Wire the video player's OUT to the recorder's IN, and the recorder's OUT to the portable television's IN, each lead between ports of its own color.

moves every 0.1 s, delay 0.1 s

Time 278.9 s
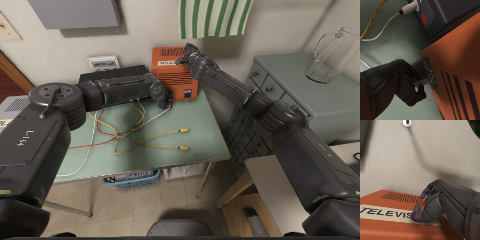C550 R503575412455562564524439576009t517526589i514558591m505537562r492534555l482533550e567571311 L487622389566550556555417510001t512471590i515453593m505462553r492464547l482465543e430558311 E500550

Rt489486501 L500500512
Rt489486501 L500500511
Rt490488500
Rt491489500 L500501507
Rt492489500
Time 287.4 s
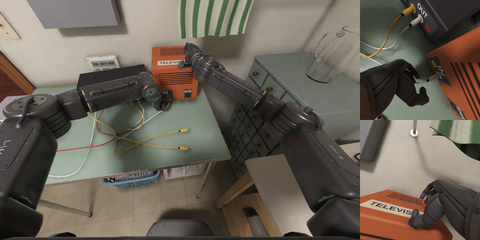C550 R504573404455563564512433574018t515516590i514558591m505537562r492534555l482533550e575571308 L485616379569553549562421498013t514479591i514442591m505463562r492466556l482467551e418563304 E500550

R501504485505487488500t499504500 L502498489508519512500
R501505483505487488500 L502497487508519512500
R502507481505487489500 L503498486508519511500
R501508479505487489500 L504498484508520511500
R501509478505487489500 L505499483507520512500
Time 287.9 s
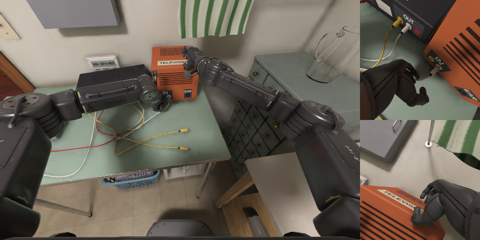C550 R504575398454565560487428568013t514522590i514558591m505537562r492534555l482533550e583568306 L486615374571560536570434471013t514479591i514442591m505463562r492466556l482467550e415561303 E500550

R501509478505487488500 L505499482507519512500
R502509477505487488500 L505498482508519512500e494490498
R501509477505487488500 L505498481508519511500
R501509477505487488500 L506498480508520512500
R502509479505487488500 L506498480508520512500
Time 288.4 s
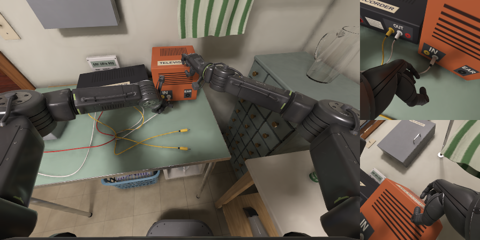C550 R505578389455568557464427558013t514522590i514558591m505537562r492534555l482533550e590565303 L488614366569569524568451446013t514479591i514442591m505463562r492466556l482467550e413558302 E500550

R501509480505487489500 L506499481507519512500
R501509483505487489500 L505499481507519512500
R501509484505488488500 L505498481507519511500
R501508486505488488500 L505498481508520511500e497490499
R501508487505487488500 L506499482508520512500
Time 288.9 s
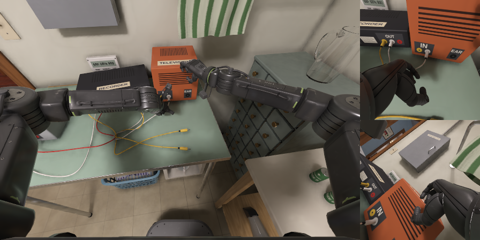C550 R505582382457571555443431544013t514522590i514558591m505537562r492534555l482533550e595559302 L490613359561578513557468424013t514479591i514442591m505463562r492466556l482467550e411555302 E500550

R501510488505487488500 L506499484508520512500
R501513487505487488500 L505500486508519512500
R501516486505487488500 L504500487507519512500
R501520485505487488500 L504500488508519511500
R500522486505487488500 L504500489508519511500
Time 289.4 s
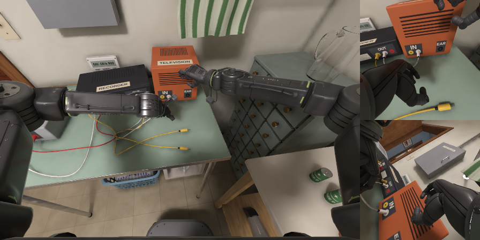C550 R506586377459574553425439527013t514522590i514558591m505537562r492534555l482533550e596552301 L492613353550586507538486408013t514479591i514442591m505463562r492466556l482467550e411552302 E500550

R500524488505487488500 L504501490508519512500e502491501
R500523492505488489500 L504502487507517510500e502491501
R500521494505489490500 L506506480505513508500
R500518496504491492500 L506511478503509505500
R500513497503493493500 L505515481
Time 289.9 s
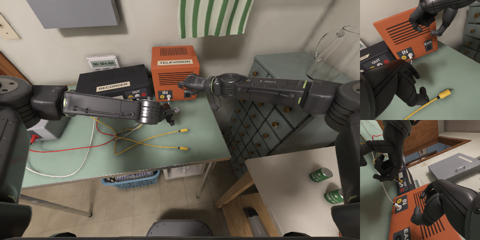C550 R506595373462576552414450509013t514522590i514558591m505537562r492534555l482533550e595550302 L493614347538592505516499401013t514479591i514442591m505463562r492466556l482467550e411549302 E500550

R500509498 L503514488
L501510493
R500502499500499499500
L500502498
hold
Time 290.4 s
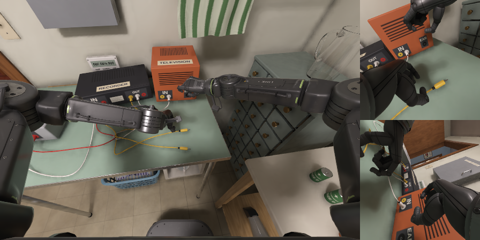C550 R506598373463577551411455504013t514522590i514558591m505537562r492534555l482533550e594550303 L494618343537593505513500401013t514479591i514442591m505463562r492466556l482467550e412552302 E500550

hold
L505504500500499500500
L511509500500498500500
L520515501500496500500
L525521501500496500500e529516512
L524524501501496500500e529516511
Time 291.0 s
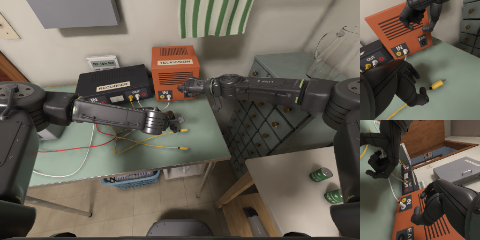C550 R506598373463577551411455504013t514522590i514558591m505537562r492534555l482533550e594549303 L497620344537593505515499401013t514479591i514442591m505463562r492466556l482467550e415554304 E500550

L519526500
L512523499
L506517499
L502511499
hold
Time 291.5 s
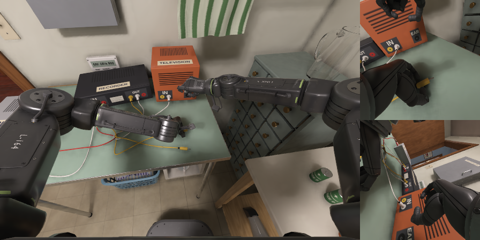C550 R506598373463577551411455504013t514522590i514558591m505537562r492534555l482533550e593549303 L504629344537593507519500402013t514479591i514442591m505463562r492466556l482467550e424561307 E500550

hold
hold
hold
Lt501495500i501505500
hold
Li500505500
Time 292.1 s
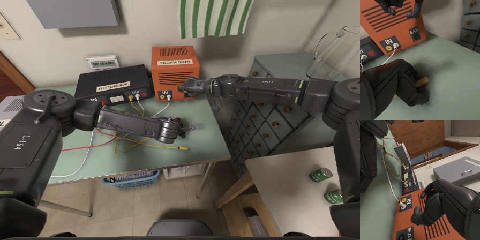C550 R506598373463577551411455504013t514522590i514558591m505537562r492534555l482533550e594549303 L505631344537593507519500402010t514477591i515445592m505463562r492466556l482467550e424562307 E500550

Li500505500
Lt500499500i501505500
Lt500499500i501505500
Lt500501500i500501500
Lt500495497i500505497m500500499r500500499l500500499
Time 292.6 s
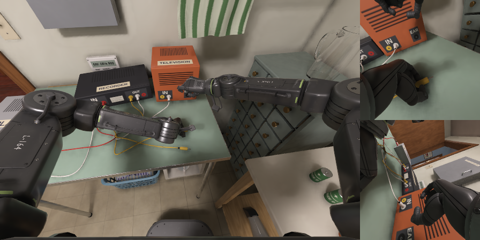C550 R506598373463577551411455504013t514522590i514558591m505537562r492534555l482533550e594549303 L505631344537593507519500402004t515474591i516451592m505464562r492466556l482467550e424562307 E500550

Lt501489494i502511493m500500497r500500497l500500498
Lt502484491i503514490l501500498
Li503513491m500500497l501500498
Lt502484492i503514492m500500497r500500498l501500498
Lr500500498
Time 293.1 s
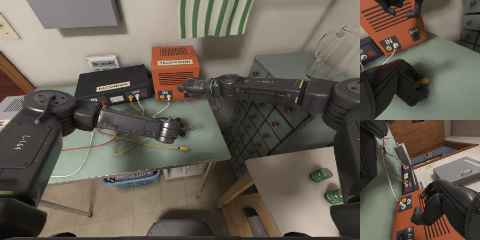C550 R506598373463577551411455504013t514522590i514558591m505537562r492534555l482533550e594549303 L505631344537593507519500402001t515472589i516453590m505463559r492466553l483467548e424562307 E500550

Lm500500497r500500498l500500498
Lr500500498l500500498
hold
L500499499m500500498r500500498l500500498
L500494499
L499486499
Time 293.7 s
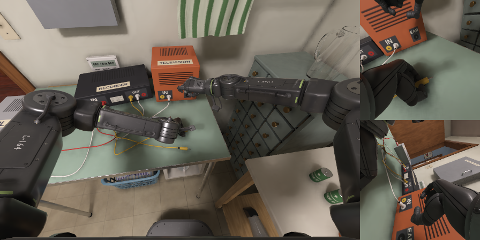C550 R506598373463577551411455504013t514522590i514558591m505537562r492534555l482533550e594549303 L505630344537593507519500402001t515472590i515453591m505463554r492467549l482467544e424562307 E500550

L499475499m500499499r499499499l500499499
L500466499e497478501
L500463499e497473501
L500464499e496476500
L500471499r500499499l500499500e498480500
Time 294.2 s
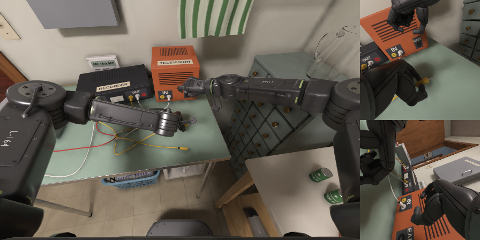C550 R506598373463577551411455504013t514522590i514558591m505537562r492534555l482533550e594549303 L505619344537593507519500402002t515472590i515453591m505462553r491466548l482466543e422555307 E500550

L500478499
hold
L500494499
hold
hold
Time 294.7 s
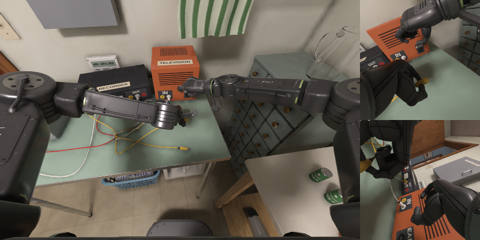C550 R506598373463577551411455504013t514522590i514558591m505537562r492534555l482533550e593550303 L505612344537593507519500402002t515472590i515453591m505462553r491465548l482465543e421550307 E500550

hold
B500501500
B500506504
B500517512
B499529521
B499541528
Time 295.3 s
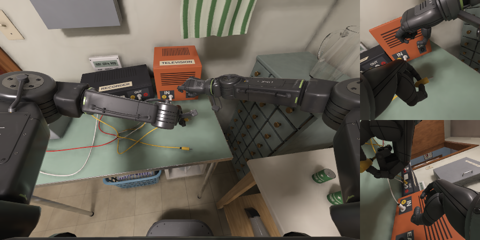C550 R506598373462577551411454504013t514522590i514558591m505537562r492534555l482533550e592550303 L504612344536593507519500402002t515472590i515453591m505462553r491465548l482465543e420550307 E500550

R495500499 B499550535
B499557540
B498561543
B497563544
B497563545
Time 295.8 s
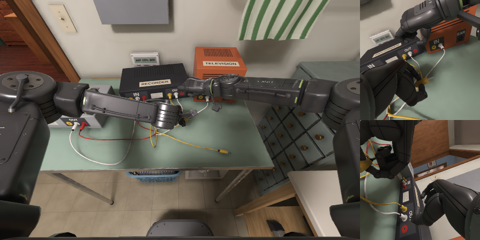C550 R506599373463577551411455504013t514522590i514558591m505537562r492534555l482533550e593550303 L505612344537593507519500402002t515472590i515453591m505462553r491465548l482465543e421550307 E500550

B498561543
B498556540
B499549535
B499540528
B500529520
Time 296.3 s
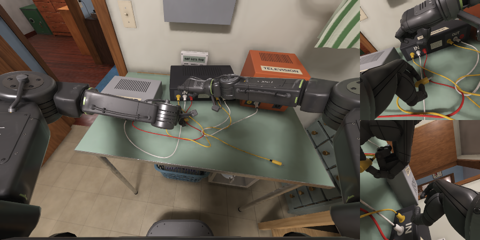C550 R506598373463578551411455504013t514522590i514558591m505537562r492534555l482533550e594549303 L505612344537593507519500402002t515472590i515453591m505462553r491465548l482465543e422550307 E500550

B500517512
hold
hold
hold
hold
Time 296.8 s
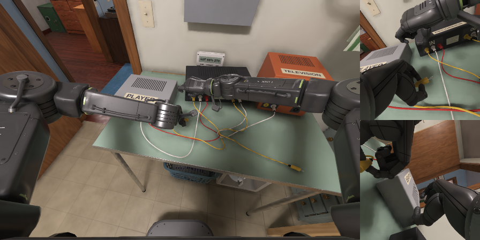C550 R506598373463577551411455504013t514522590i514558591m505537562r492534555l482533550e594549303 L505612344537593507519500402002t515472590i515453591m505462553r491465548l482465543e421550307 E500550

hold
hold
hold
R497500499 L496501495498498499500
R491500499 L490502491496495497500
